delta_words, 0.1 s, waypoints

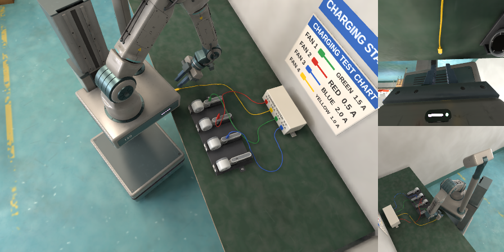R 3 922 678, -61 76 -22, 38 4 -92, 24. Base. Camera 991, 5 90 43, 100 -6 0

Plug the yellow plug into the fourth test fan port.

R down 10 away 2 tipnear 3 cw 2 tipleft 1 B500500500
